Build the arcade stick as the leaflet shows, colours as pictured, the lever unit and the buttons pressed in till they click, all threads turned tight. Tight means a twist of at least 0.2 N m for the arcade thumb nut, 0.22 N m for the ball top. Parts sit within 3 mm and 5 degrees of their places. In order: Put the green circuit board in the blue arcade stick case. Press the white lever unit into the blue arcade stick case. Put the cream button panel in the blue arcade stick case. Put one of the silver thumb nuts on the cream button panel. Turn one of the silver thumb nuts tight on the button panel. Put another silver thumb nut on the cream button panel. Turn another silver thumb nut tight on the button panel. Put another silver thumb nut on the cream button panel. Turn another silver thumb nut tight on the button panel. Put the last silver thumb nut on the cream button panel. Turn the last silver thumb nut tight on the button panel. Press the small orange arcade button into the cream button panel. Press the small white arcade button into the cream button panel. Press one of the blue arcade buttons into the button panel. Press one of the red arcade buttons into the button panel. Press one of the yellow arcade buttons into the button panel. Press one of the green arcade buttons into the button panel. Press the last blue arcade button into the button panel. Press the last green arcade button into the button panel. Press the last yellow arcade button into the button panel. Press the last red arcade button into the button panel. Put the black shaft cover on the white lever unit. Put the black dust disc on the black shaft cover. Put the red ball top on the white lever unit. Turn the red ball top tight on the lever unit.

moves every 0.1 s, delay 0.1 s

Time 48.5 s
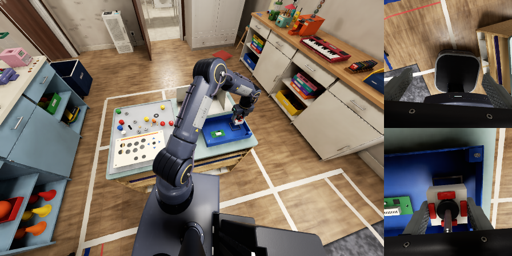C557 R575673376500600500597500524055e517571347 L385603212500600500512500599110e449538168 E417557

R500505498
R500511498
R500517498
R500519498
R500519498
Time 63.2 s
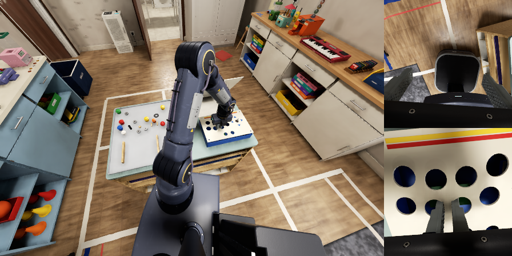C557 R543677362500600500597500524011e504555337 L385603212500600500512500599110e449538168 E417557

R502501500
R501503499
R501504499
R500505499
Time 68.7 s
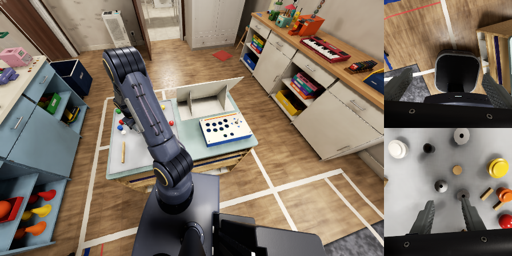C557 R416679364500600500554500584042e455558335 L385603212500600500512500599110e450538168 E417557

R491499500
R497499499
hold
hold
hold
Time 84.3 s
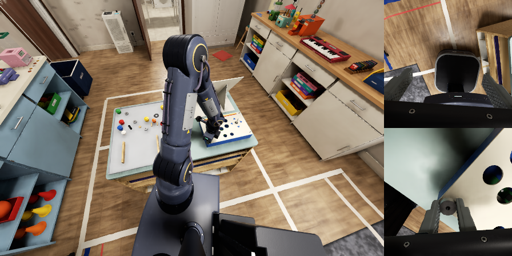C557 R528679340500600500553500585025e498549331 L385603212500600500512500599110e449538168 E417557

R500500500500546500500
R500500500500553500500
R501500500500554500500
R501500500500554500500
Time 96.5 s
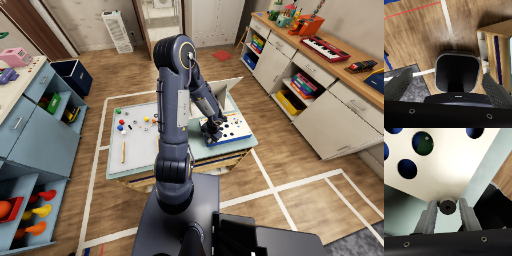C557 R528679340500600500578500437034e491551336 L385603212500600500512500599110e449538168 E417557

R501499500500445500500
R501499499500444500500
R501499499500443500500
R500500499500443500500
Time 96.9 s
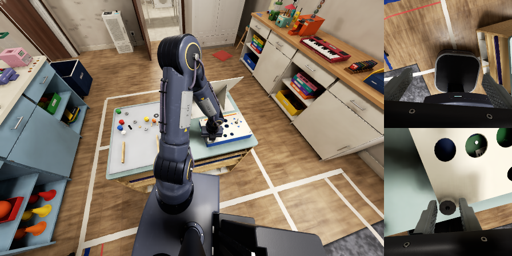C557 R528679340500600500599500512034e494550334 L385603212500600500512500599110e449538168 E417557

R500500500500444500500
R500499499500448500466
R500499499501465500500
R501499499501484500500
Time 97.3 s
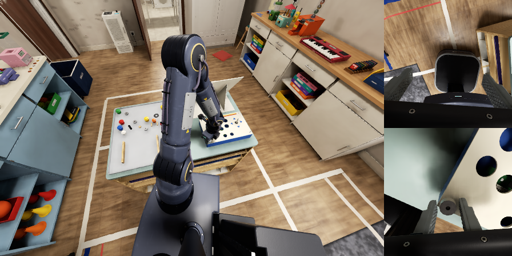C557 R528679340500600500562500579034e497549332 L385603212500600500512500599110e449538168 E417557

hold
hold
R500500499
hold
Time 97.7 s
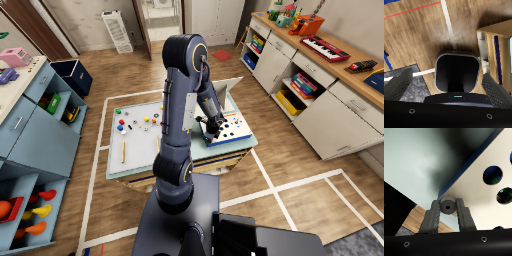C557 R528679340500600500550500587025e498549331 L385603212500600500512500599110e449538168 E417557

hold
hold
R500500499500508500500
R500500500500518500500
R500500500500533500500
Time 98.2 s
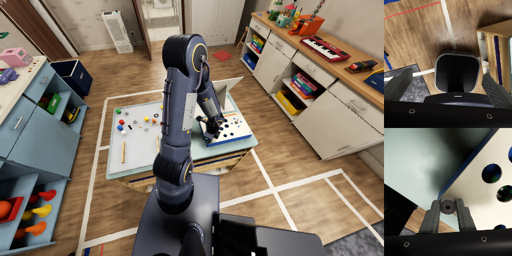C557 R528679340500600500557500582024e498549331 L385603212500600500512500599110e449538168 E417557

R500500500500546500500
R500500500500552500500
R500500500500554500500
R501500500500554500500
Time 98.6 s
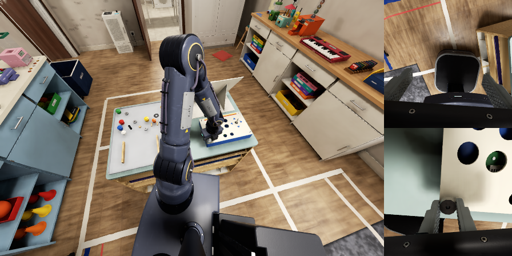C557 R528679340500600500595500531024e495549333 L385603212500600500512500599110e449538168 E417557

R501500500500554500500
R501500500500555500500
R501500500500554500500
R501500500500555500500
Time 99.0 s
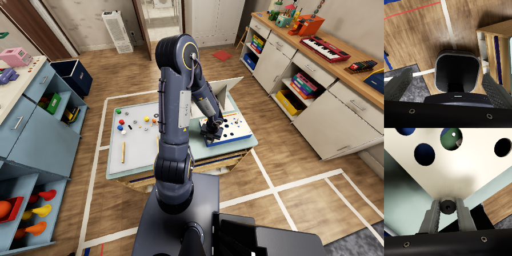C557 R528679340500600500589500455024e492551335 L385603212500600500512500599110e449538168 E417557

R501500500500554500500
R501500500500554500500
R501500500500555500500
R501500499500555500500
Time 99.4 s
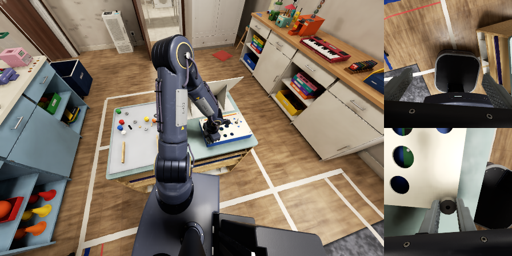C557 R528679340500600500532500405024e489552338 L385603212500600500512500599110e449538168 E417557

R501500499500554500500
R501500499500554500500e488508509
R501500499500555500500
R501500499500555500500
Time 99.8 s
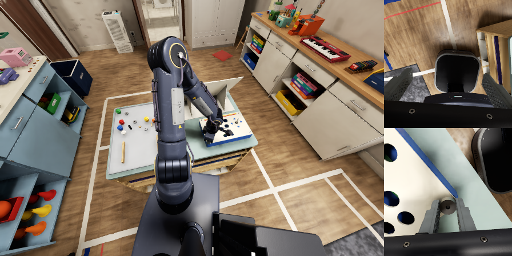C557 R528679340500600500456500410024e485555340 L385603212500600500512500599110e449538168 E417557

R501500499500554500500
R501500499500554500500
R501500499500554500500
R501500499500554500500
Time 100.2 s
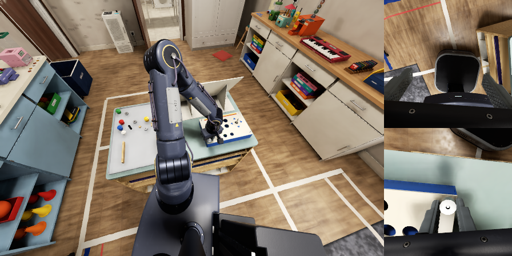C557 R528679340500600500406500466024e480558344 L385603212500600500512500599110e449538168 E417557

R501500499500555500500
R501499499500554500500
R501499499500554500500
R501499499500554500500
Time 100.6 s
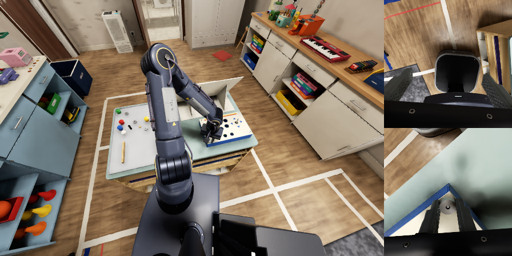C557 R528679340500600500409500542024e476562347 L385603212500600500512500599110e449538168 E417557

R500499499500552500510
R500499499500533500500
R500499499500515500500
R500499499500504500500
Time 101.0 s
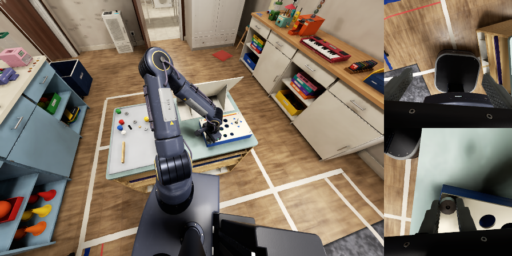C557 R528679340500600500449500586024e472566350 L385603212500600500512500599110e449538168 E417557

hold
hold
hold
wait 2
R501500499500477500500e503498499
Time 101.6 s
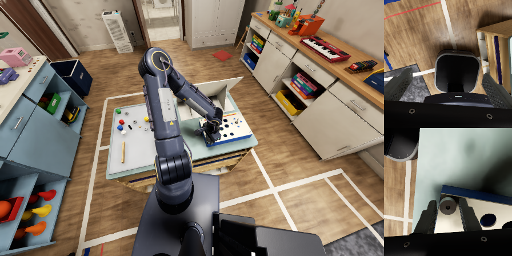C557 R528679340500600500450500587034e472567350 L385603212500600500512500599110e449538168 E417557

R501500499500455500500
R501499499500444500500
R501499499500444500500
R500499499500445500500
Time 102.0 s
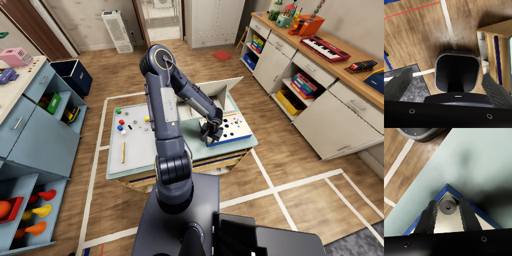C557 R528679340500600500410500543034e474564348 L385603212500600500512500599110e449538168 E417557

R500500500500444500500
R500500500500443500500
R501499499500444500500
R501499499500444500500
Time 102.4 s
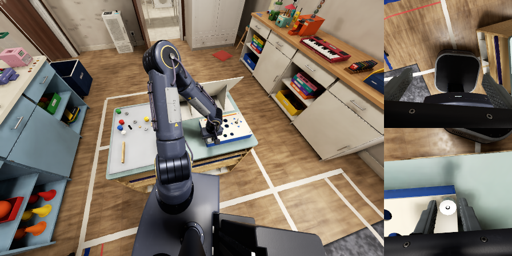C557 R528679340500600500406500465034e479559345 L385603212500600500512500599110e449538168 E417557

R501499499500444500500
R501499499500444500500
R500499499500444500500
R500500499500445500500
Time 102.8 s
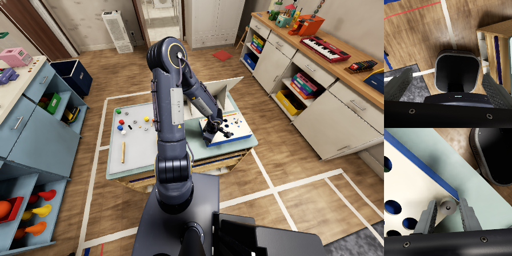C557 R528679340500600500460500408034e484555341 L385603212500600500512500599110e449538168 E417557

R500500499500444500500
R501499499500443500500
R501499500500443500500
R500500500500445500500
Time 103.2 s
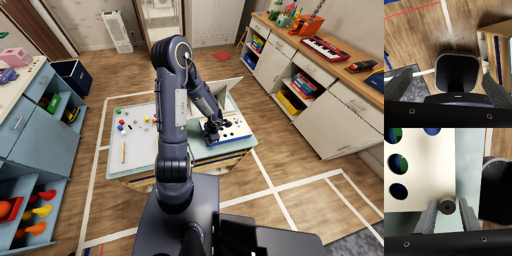C557 R528679340500600500539500408034e488553338 L385603212500600500512500599110e449538168 E417557

R500500499500445500500
R501499499500445500500
R501499499500444500500
R500500500500445500500
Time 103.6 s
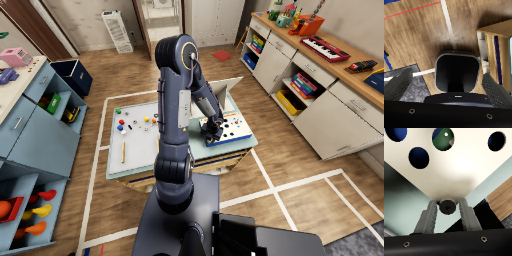C557 R528679340500600500593500463034e492551335 L385603212500600500512500599110e449538168 E417557

R500500499500444500500
R500499499500443500500
R501499499500443500500
R501500500500444499500
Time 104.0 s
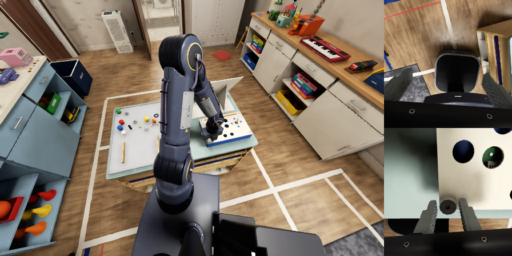C557 R528679340500600500591500541034e495550333 L385603212500600500512500599110e449538168 E417557

R501500500500447499465
R500499499500465500500
R500499499500486500500
hold
